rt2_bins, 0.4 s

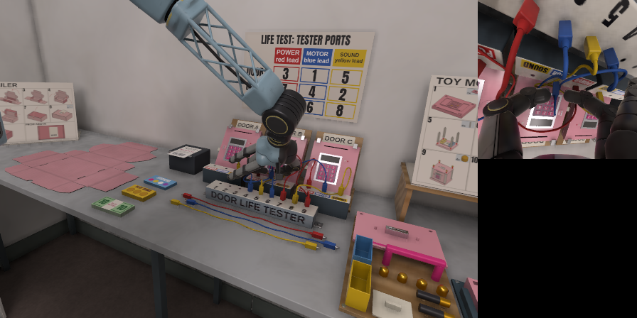R 700 540 79, 19 59 -79, -95 31 0, 21, tips 0 -23 157, 30 125 157, 0 21 160, -30 124 157. Base. Camera 375 -188 402, 27 90 -34, 96 -27 5

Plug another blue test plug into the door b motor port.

0 128 128 127 128 128 128 237 128 132 128 128 128 128 128 124 128 128 128 128 128 128 128
